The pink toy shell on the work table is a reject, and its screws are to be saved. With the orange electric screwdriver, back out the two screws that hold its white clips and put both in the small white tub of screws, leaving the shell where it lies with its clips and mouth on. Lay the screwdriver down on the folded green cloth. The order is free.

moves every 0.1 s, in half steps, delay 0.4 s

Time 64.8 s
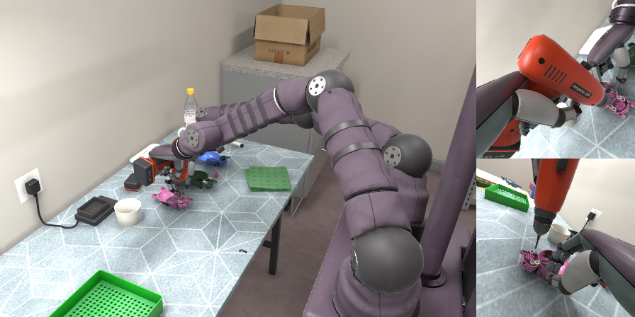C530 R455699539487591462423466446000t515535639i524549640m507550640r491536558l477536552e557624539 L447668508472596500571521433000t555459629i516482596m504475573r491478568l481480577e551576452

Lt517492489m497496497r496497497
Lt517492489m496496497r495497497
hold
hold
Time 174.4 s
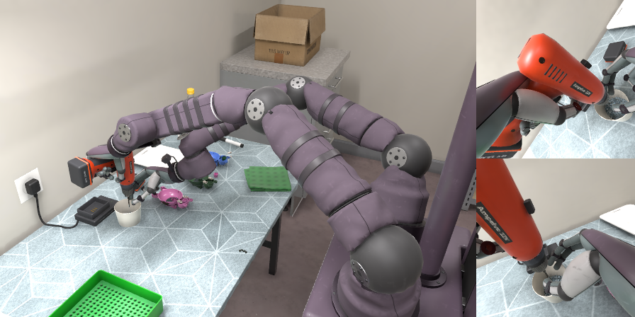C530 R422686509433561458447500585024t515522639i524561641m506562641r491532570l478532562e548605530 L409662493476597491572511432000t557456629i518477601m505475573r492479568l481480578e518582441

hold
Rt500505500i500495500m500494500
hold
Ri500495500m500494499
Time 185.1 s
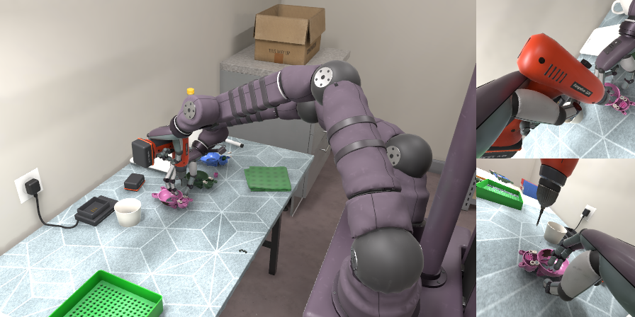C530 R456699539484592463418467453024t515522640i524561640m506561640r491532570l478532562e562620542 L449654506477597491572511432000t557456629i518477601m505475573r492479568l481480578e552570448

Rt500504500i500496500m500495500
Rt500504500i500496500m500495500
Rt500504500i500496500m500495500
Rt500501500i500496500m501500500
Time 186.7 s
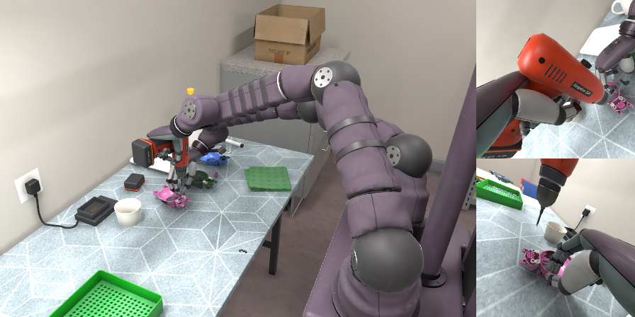C530 R456699539484592463418467453000t515534639i523549640m507549640r491533564l478533558e562620542 L449654506477597491572511432000t557456629i518477601m505475573r492479568l481480578e552570448

Rt501521492m498488493r500501498
Ri498491496r500502498l499501499
Rt501522492
Rt502522492m500487493
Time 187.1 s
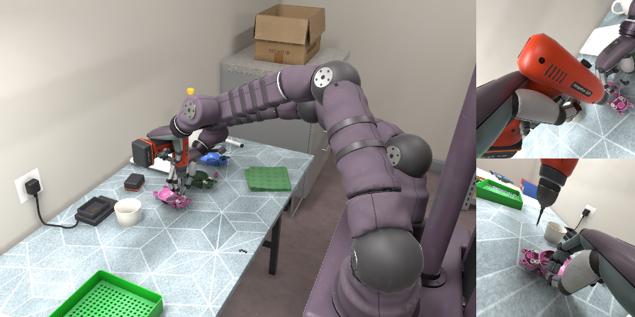C530 R456699539484592463418467453000t515535639i523548640m507549641r491534560l478534554e562620542 L449654506477597491572511432000t557456629i518477601m505475573r492479568l481480578e552570448

Rt502523491
R502498498500498500500i498490496 L502496500
R500498498500496500500t502524491 L503500504
R500498498500492500500 L504506512
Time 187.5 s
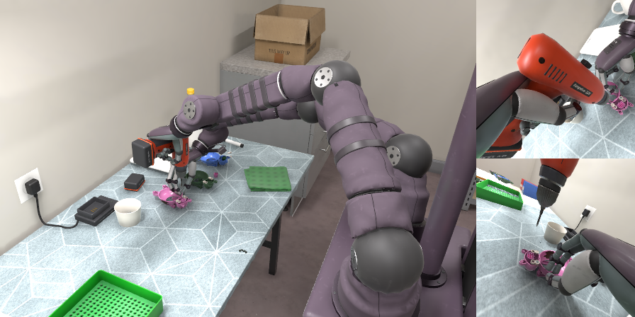C530 R456699539484592463418467453000t515534639i523548640m505549641r491536558l477535552e562620542 L449654506477597491572511432000t557456629i518477601m505475573r492479568l481480578e552570448

R498498498500488500500 L504512518
R496498501500486500500 L503518526
R496498501500484500500 L504522528
R498500500500484500500 L504526530502500500500
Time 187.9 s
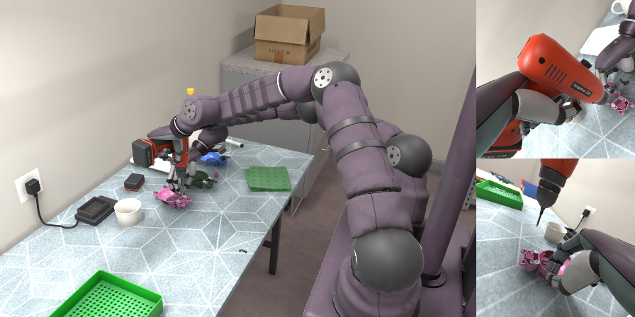C530 R456699539484592463419467452000t515534639i524548640m507549640r491536558l477535552e561621542 L449655507477597491572511432000t557456629i518477601m505475573r492479568l481480578e552570448

R498500500502486500500 L504526528
R500502498 L505526524
R500502498502494500500 L503524520
R502504498m498486492 L502524512
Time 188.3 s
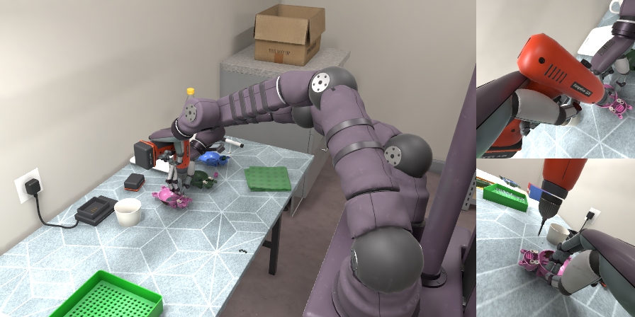C530 R455699539487591462422466447000t515534639i524548640m507549641r491536558l477535552e558624539 L449658511477597491572511432000t557456629i518477601m505475573r492479568l481480578e552574451

R502506498 L501518510
R502508498 L501514504
L502508502
hold
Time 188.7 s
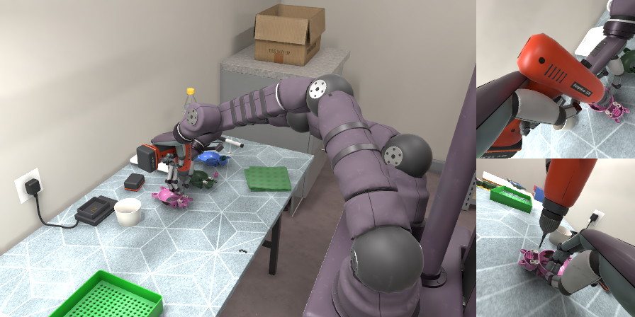C530 R455699540489591461425466443000t516535639i524548640m507549641r491536558l477535552e554626536 L449663515477597492572511432000t557456629i518477601m505475573r492479568l481480578e552579454

L502498500
hold
hold
hold
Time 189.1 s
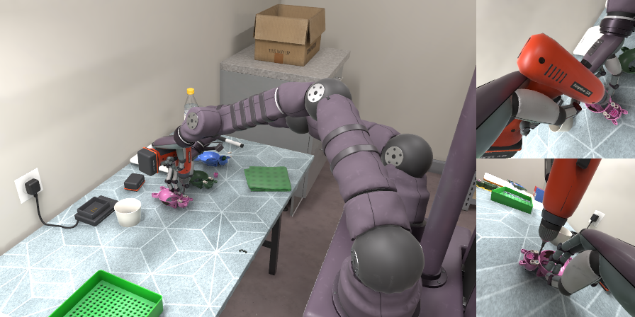C530 R455699539489591461426466442000t515534639i524548640m506549640r491536558l477535552e553627535 L449666516477597492572511432000t557456629i518477601m505475573r492479568l481480578e551581455

L500496498
L498500500
L498502500
L498504500
hold
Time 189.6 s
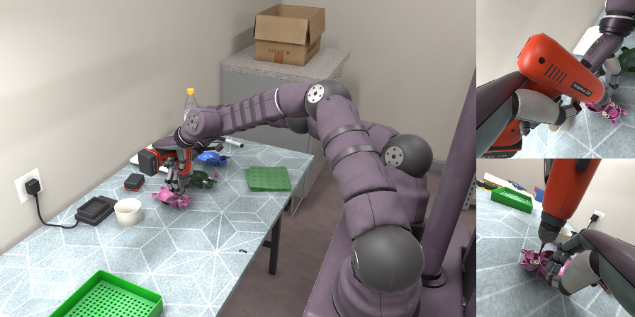C530 R455699539489591461426466442000t515534639i524548640m506549640r491536558l477535552e552627535 L449667516477597492572511432000t557456629i518477601m505475573r492479568l481480578e551582455

hold
hold
hold
hold
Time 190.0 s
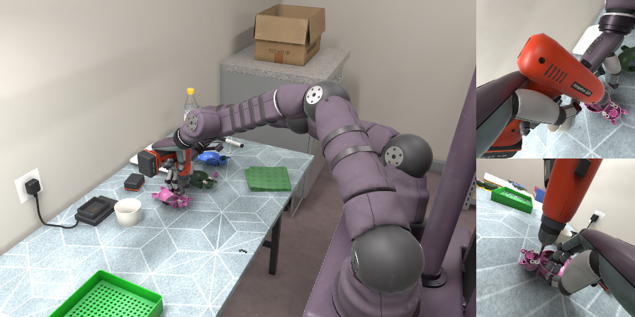C530 R455699539489591461426466442000t515534639i524548640m506549640r491536558l477535552e552627535 L449668516477597492572511432000t557456629i518477601m505475573r492479568l481480578e551583456

L502494500
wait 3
L502494498
hold
hold
L504494497
Rt501524491i498491496
L504494497
hold
L502496498
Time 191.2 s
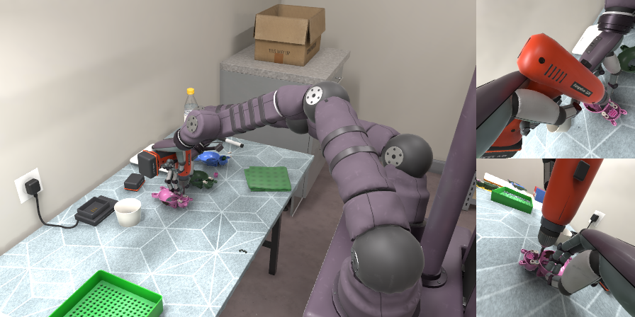C530 R455699539489591461426466442000t515534639i524548640m506549640r491536558l477535552e552627535 L449669516477597492572511432000t557456629i518477601m505475573r492479568l481480578e550583456

L502498498
L501500496
hold
hold
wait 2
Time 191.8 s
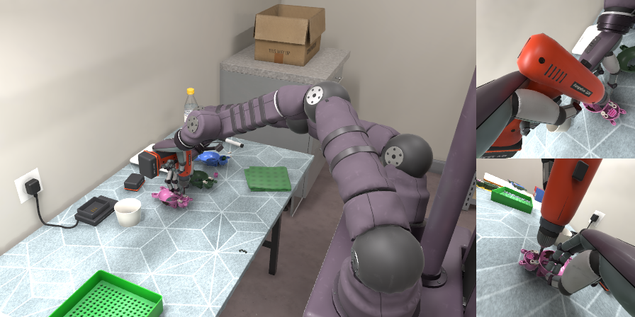C530 R455699539489591461426466442000t515534639i524548640m506549640r491536558l477535552e553627535 L449669516477597492572511432000t557456629i518477601m505475573r492479568l481480578e551583456

hold
hold
hold
hold
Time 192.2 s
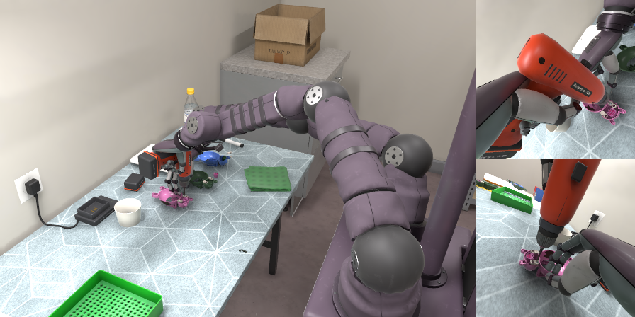C530 R455699539489591461426466442000t515534639i524548640m506549640r491536558l477535552e552627535 L449669516477597492572512432000t557456628i518477601m505475573r492479568l481480578e551583456

L500492498
L498488500
L498486500
hold
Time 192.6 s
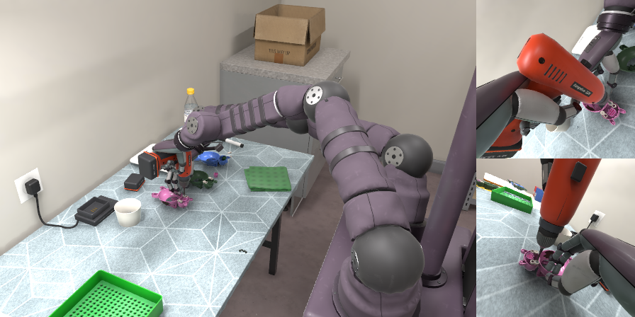C530 R455699539489591461426466442000t515534639i524548640m506549640r491536558l477535552e552627535 L449669516477597492572512432000t557456628i518477601m505475573r492479568l481480578e550583456

hold
hold
hold
hold
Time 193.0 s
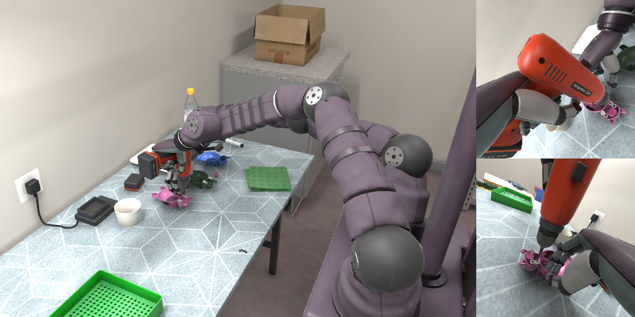C530 R455699539489591461426466442000t515534639i524548640m506549640r491536558l477535552e552627535 L449669516477597492572511432000t557456628i518477601m505475573r492479568l481480578e550583456

Li500501493m500496496
Li499504490r500496497
Li499504490
Li499504488
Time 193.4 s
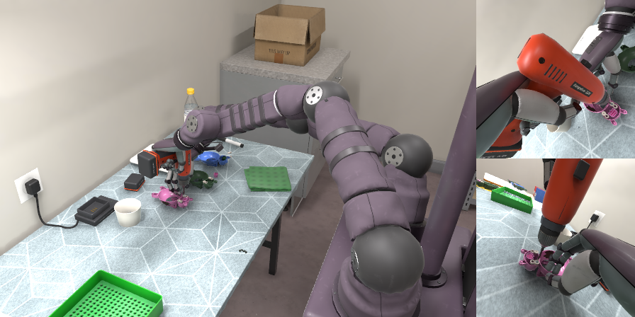C530 R455699539489591461426466442000t515534639i524548640m506549640r491536558l477535552e553627535 L449669516477597492572511432000t557456628i518477601m505475573r492479568l481480578e550583456

Li499504488
Lt516490489i500504488m499496497r498497497
Rt500524491m499485491 Lt518490488i500502489
hold
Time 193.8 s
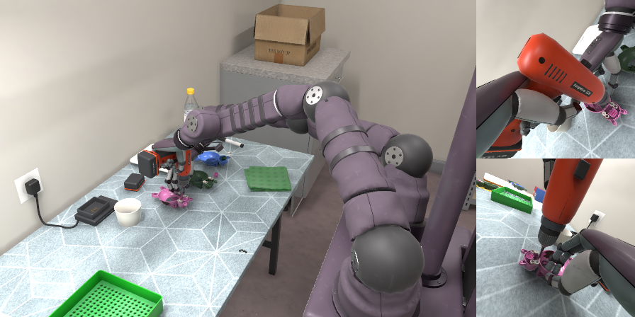C530 R455699539489591461426466442000t515534639i524548640m506549640r491536558l477535552e553627535 L449668516477597492572511432000t557456628i517479593m506475573r493479568l481480578e550583456

hold
hold
hold
hold
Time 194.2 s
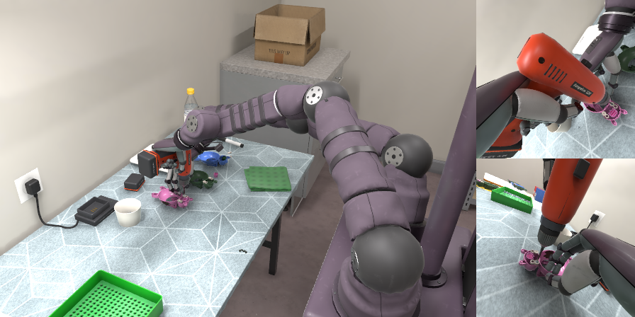C530 R455699539489591461426466442000t515534639i524548640m505549640r491536558l477535552e553627535 L449668516477597492572511432000t558457628i518481583m506476573r492479568l481480578e550583456

hold
hold
hold
hold
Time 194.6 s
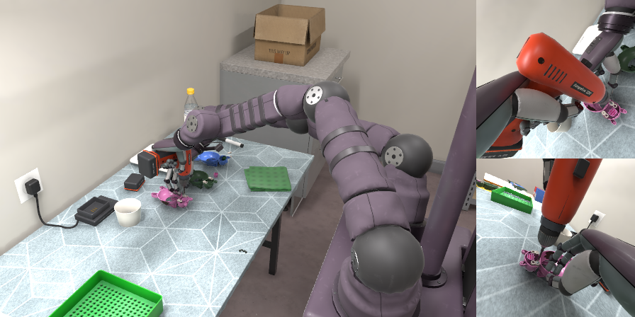C530 R455699539489591461426466442000t513534639i524548640m503549640r491536558l477535552e552627535 L449668516477597492572511432000t558457628i518480580m506476573r492479568l481480578e550583456

L502494498
L499496496
hold
hold
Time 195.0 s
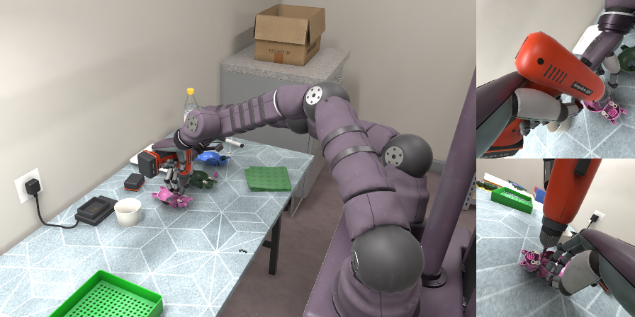C530 R455699539489591461426466442000t513534639i524548640m503549640r491536558l477535552e552627535 L449668516477597492572511432000t559455627i518481579m506476573r492479568l481480578e550583456

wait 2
L503494496
L503494494
L505494491
L505494491
L505494491
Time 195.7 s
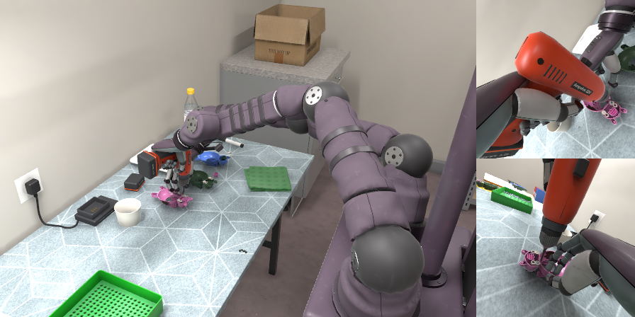C530 R455699539489591461426466442000t513534639i524548640m503549640r491536558l477535552e552627535 L449669516477597492572511432000t559455627i518481579m506476573r492479568l481480578e550583456

L503494494
Ri497490495m502484490
hold
R504508497m500485492
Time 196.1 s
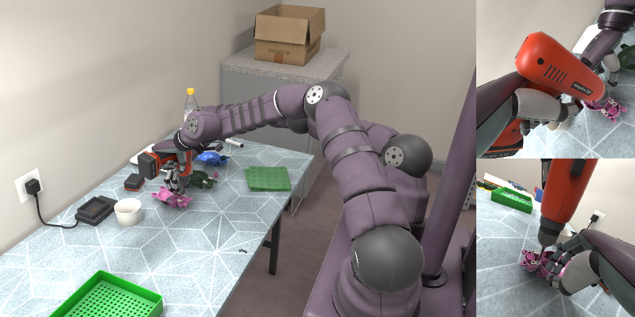C530 R455699539489591461426466442000t513534639i524548640m503549640r491536558l477535552e552627535 L449669515477597492572512432000t560455627i518481579m506476573r492479568l481480578e551582455

Rm495488494
hold
Rm497486493
Rm499485492
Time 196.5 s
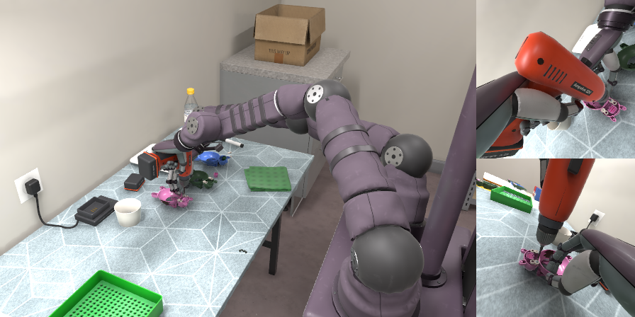C530 R455699540489591461426466442000t515534639i523548640m510549640r491536558l477535552e552627535 L449669515477597492572511432000t559455627i518481579m506476573r492479568l481480578e551582455

hold
L502496498
L502498498
L501502496
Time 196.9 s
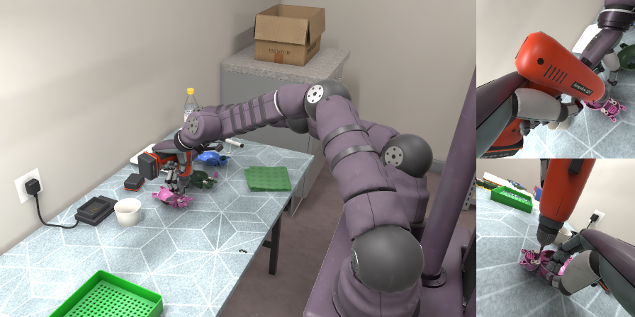C530 R455699540489591461426466442000t514535639i522548640m507549640r491536558l477535552e553627536 L449669515477597492572511432000t559455627i518481579m506476573r492479568l481480578e551582455

L501502496
L499502494
L501496496
L502490498
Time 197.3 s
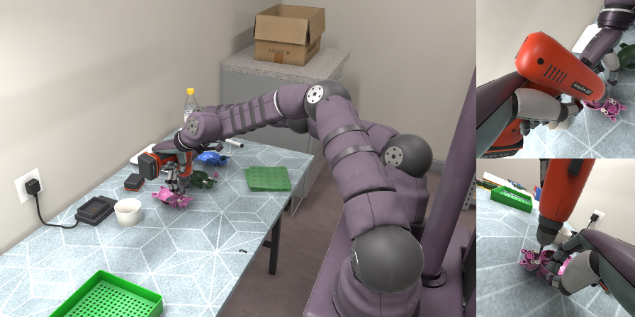C530 R455699540489591461426466442000t514535639i523548640m508549640r491536558l477535552e553627535 L449669515477597492572511432000t560455627i518481579m506476573r492479568l481480578e551582455

Rt502523491 L502488498
hold
L502488500
L502488500
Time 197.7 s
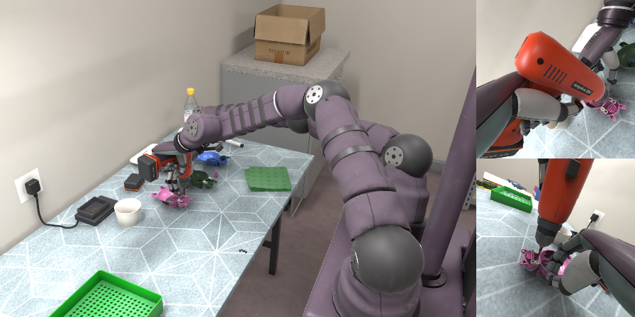C530 R455699540489591461426466442000t514535639i523548640m508549640r491536558l477535552e553627535 L449670514477597492572511432000t560455626i518481578m506476573r492479569l481480578e551582455

hold
L502488500
L500488500
L502486500
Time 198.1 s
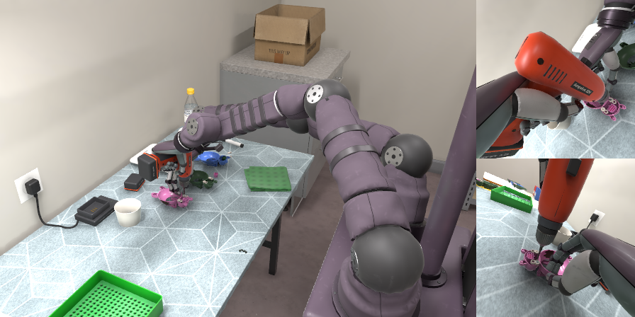C530 R455699540489591461426466442000t514535639i523548640m508549640r491536558l477535552e553627535 L449669514477597492572511432000t560455626i518481578m506476573r492479569l481480578e551582455

L502484498
L502482498e502504502
Rt503523491i498491496m498485491 L502478498e502502502
L500476500e502500500
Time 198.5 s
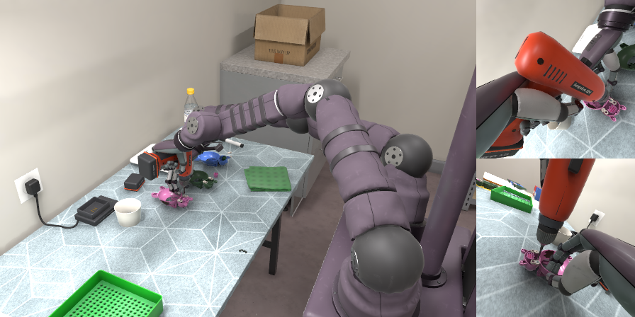C530 R455699540489591461426466442000t514535639i523548640m508549640r491536558l477535552e553627535 L449669515477597492572511432000t560455626i518481578m506476573r492479569l481480578e551582455

L502478500e498496498
Le496494497
hold
L502492498
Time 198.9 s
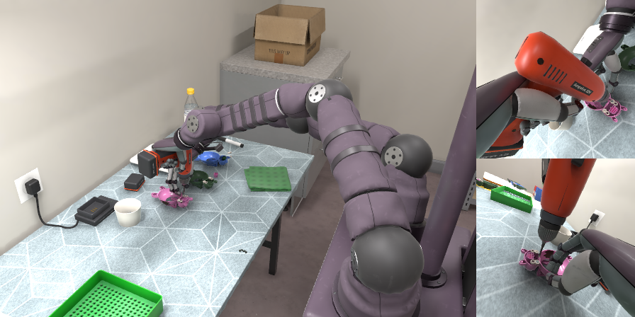C530 R455699540489591461426466442000t515535639i522548640m510549640r491536558l477535552e553627536 L449667515477597492572512432000t560455626i518481578m506476573r492479569l481480578e552582455

hold
hold
Lt494495501i500499510r500497496
Ri499492496m495484490 Li501497512
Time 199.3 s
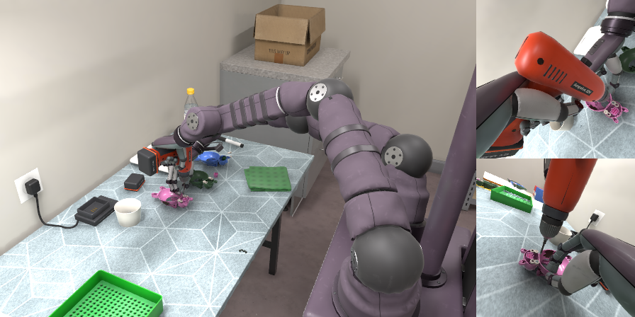C530 R455699540489591461426466442000t516535639i522548640m510549640r491536558l477535552e553627535 L449665515477597492572511432000t560455626i518481578m506476573r492479569l481480578e552581455

Li501496512
Li501495512
Lt498498499i500495511r499497496
R503506496 Lt497499500i499496509m499497495r498497496
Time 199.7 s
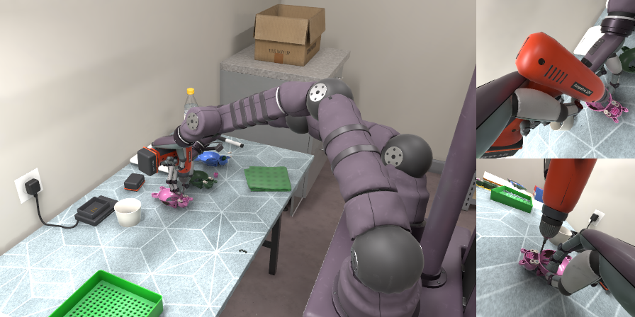C530 R455699540489591461426466442000t516535639i523548640m510549640r491536558l477535552e553627535 L449665515477597492572511432000t557455628i518481584m506475574r493479568l481480577e552581455

Lt497498500i498502503l500502496
Ri498493497m495483490 Li499507498m500496496r500496497
Lt498498500i500507498m501496497
Li501508498m501496498r501496498l501501496
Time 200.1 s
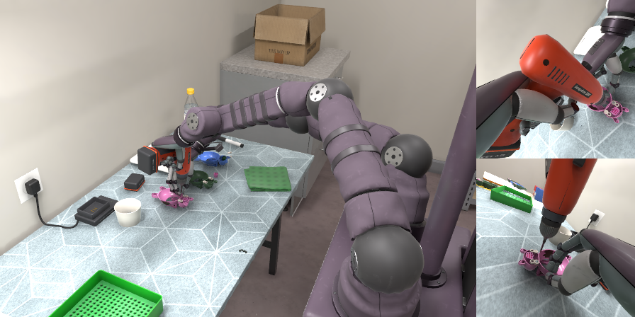C530 R455699540489591461426466442000t516535639i523548640m510549640r491536558l477535552e553627535 L449665515477597492572511432000t552453629i518476598m505475574r492479568l481480576e552581455

Rm498484491 Li501508497m501495498r500495499l501501496
Lt501499499i501507497m500495499r499495500l501501495
Li499506498r498495501l500501496
Li498505500m499494500r497494501
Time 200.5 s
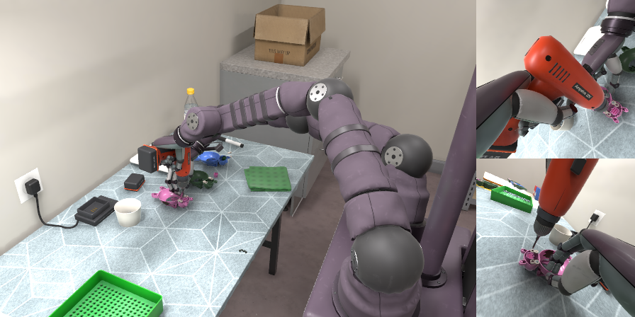C530 R455699540489591461426466442000t515535639i523548640m507549640r491536558l477535552e553627535 L449665515477597492572511432000t548452630i518480601m506475572r493478566l481481575e552581455

Li498497504m499496497r499496497l500498496
Li498496504m499496497l501499494
Li499495502m499496497
Li500498500
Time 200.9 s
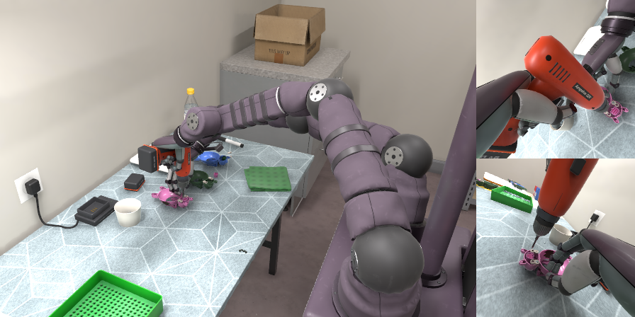C530 R455699540489591461426466442000t515535639i523548640m507549640r491536558l477535552e553627535 L449665515477597492572511432000t548451629i518484604m506475572r492478566l481481573e552581455

Li501502496r499496499
Li502506493m499495498r499495499
Li502508492m499495499r499495500
hold
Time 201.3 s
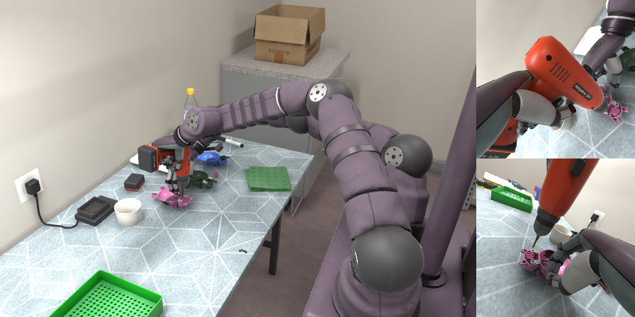C530 R455699540489591461426466442000t515535639i523548640m507549640r491536558l477535552e553627535 L449665515477597492572511432000t547451629i516479610m505475572r492477565l481479572e552581455

Li498502501m501496497r499496498
Li497501503
Li497500503m502496497
Li498501499m501495498
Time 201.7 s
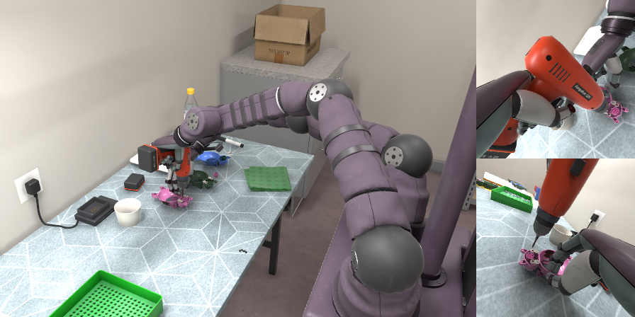C530 R455699540489591461426466442000t515535639i523548640m507549640r491536558l477535552e553627535 L449665515477597492572511432000t547451629i519482605m505475572r492477566l481479572e552581455

Li499503495m500495499r499495499
Li501504492m499495499r499495500
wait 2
Lt505500498i500497507m499496497r500496497l499499495
Lt512499496i500495509l500500493
Li500493509l501500493
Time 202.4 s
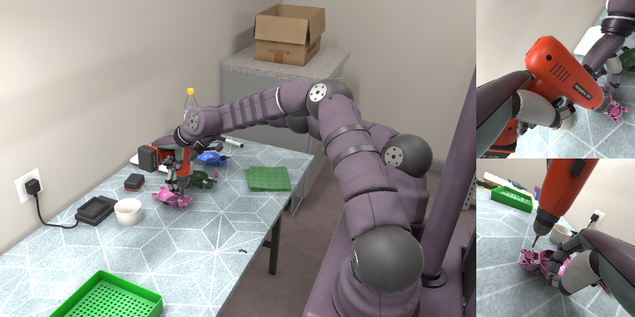C530 R455699540489591461426466442000t515535639i523548640m507549640r491536558l477535552e553627535 L449665515477597492572511432000t548451629i517482607m506474572r492477566l481479572e552581455

Lt511499496i501494508r499496498
Lt512500496i501497506r498496499
Lt513500496i500502502m499495498r498495499
Lt513500496i500507499m499495499r497495500
Lt514500496i500508498
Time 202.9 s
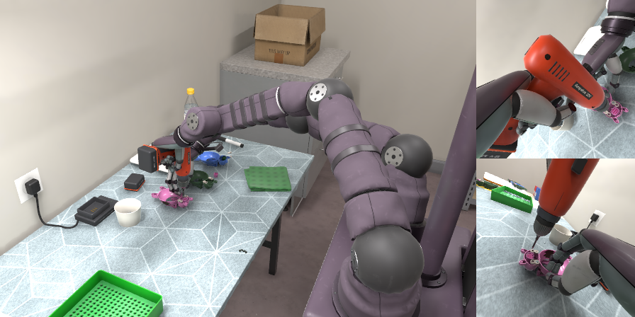C530 R455699540489591461426466442000t515535639i523548640m507549640r491536558l477535552e553627535 L449665515477597492572511432000t550450628i517477615m506475572r493477565l481479572e552581455

hold
Lt515500495i499498497m500496496r501496496
Rt503523491i499493497m498483490 Lt516500495i500494500r502496496
Li500492502r502496496
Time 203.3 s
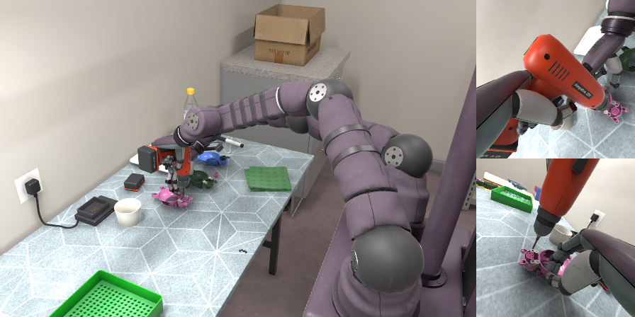C530 R455699540489591461426466442000t515535639i523548640m507549640r491536558l477535552e553627535 L449665515477597492572511432000t551450628i518476620m506474572r492477566l481479572e552581455

Rm500484491 Li500495501
Rt505526490i497488494m505488494 Lt516500495i499500499m499496498r499496498
Li499506496r497496498
hold
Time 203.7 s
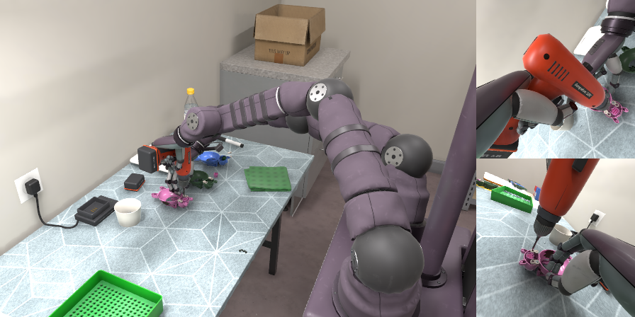C530 R455699539489591461426466442000t515535639i523549640m505550640r491536558l477535552e553627535 L449665515477597492572511432000t552450627i517477618m506475571r493477566l481479572e552581455

Rt500524491i498489495m498486493 Li500507499
Li501507499r498496498
Lm498495498r498496499
Li501503498
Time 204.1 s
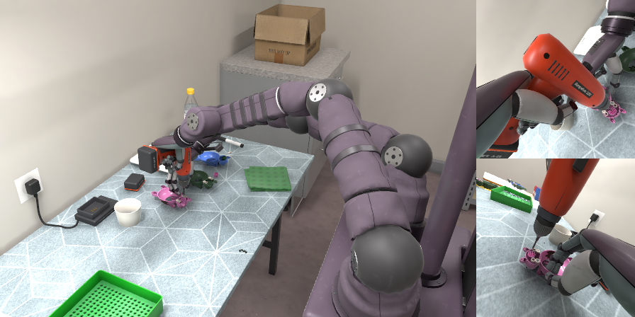C530 R455699540489591461426466442000t516535639i523549640m507549639r491536558l477535552e553627535 L449665515477597492572511432000t552449627i517474619m506474572r493477566l481479572e552581455

Li501500499m498495499r498495500
Ri499490496 Li500496499
hold
hold
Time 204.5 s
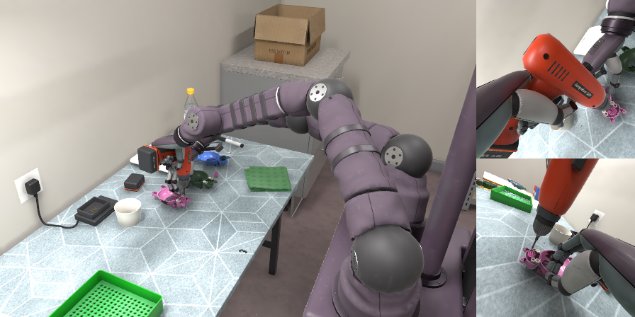C530 R455699540488591461426466442000t516535639i523549640m507549639r491536558l477535552e553627536 L449665515477597492572511432000t552450628i518481618m506475572r492477566l481479572e552581455

Li499499502m501496497r501496496
Ri498492496m498485492 Lt516500494m502496496
Li498501502r502497496
Lt516500494i499502501r500496497
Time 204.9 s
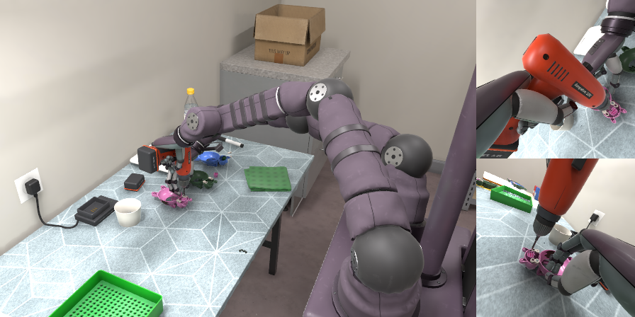C530 R455699540488591461426466442000t517535639i524549640m507549640r491536558l477535552e553627536 L449665515477597492572511432000t552450628i518477617m505474572r491477567l481479573e552581455

Ri498492497m496483491 Li499504499m499496498r499496498
Lt516499494i501504497m497495499r497496499
hold
Ri498493497m495482489 Li501498498m498496498
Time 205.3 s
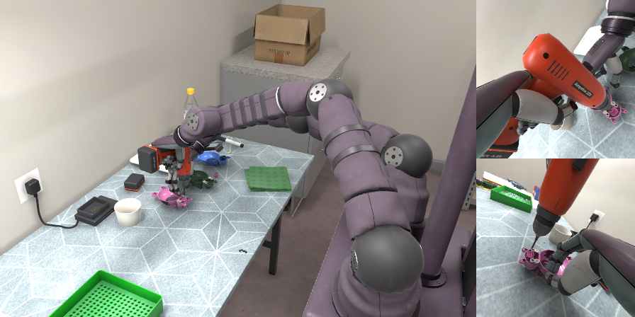C530 R455699540488591461426466442000t517535639i524549640m509549640r491536558l477535552e553627536 L449665515477597492572511432000t553450628i517476620m507475571r493477565l481479572e552581455

Li500502495m499495498r498496499
Li499503494
Li499506491r498495499
Ri499494497m496483490 Li499505491m499495499
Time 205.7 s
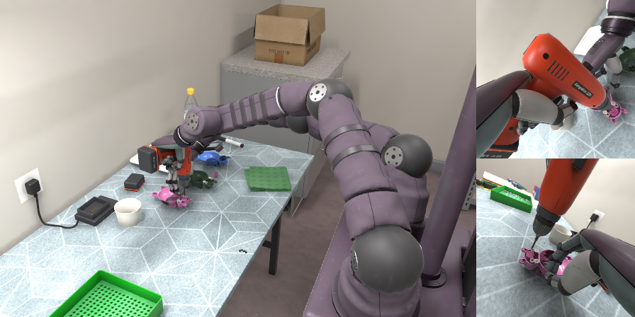C530 R455699540488591461426466442000t517535639i524549640m510549640r491536558l477535552e553627536 L449665515477597492572511432000t552450628i517479619m506475572r492477566l481479572e552581455

Li499505491r499495499
Li500503492m500495499
hold
Ri498495498m495482490
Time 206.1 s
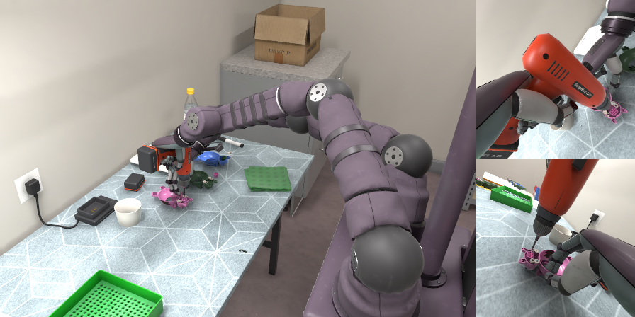C530 R455699540489591461426466442000t517535639i524549640m509549640r491536558l477535552e553627535 L449665515477597492572511432000t552450628i517481612m505474572r492477566l481479573e552581455

hold
hold
Ri499494497m498484491
hold
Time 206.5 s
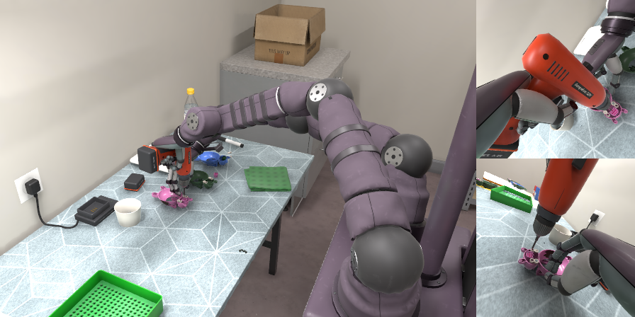C530 R455699540488591461426466442000t517535639i524549640m510549640r491536558l477535552e553627535 L449665515477597492572511432000t553450628i517483604m506474572r492477566l481479573e552581455

Rt502524491i499493497m500486492
Rm502488494
Ri496487494m501487493 Lt514500495i500498497m499496496r500496496
Lt516499494m499497496r500497496
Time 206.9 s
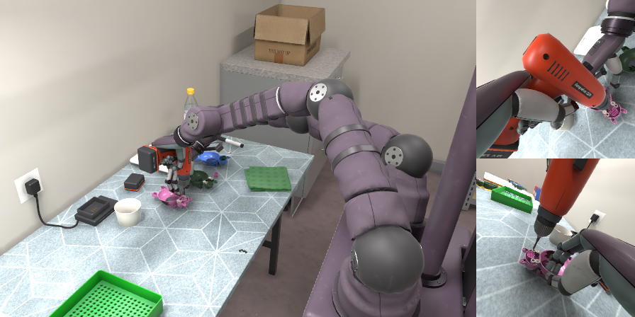C530 R455699539489591461426466442000t515535639i524549640m505549640r491536558l477535552e553627536 L449665515477597492572511432000t553450627i517483604m506474572r492477566l481479573e552581455

Li500499497
Lm498496497
Li500499499
Lm498495498r498496498
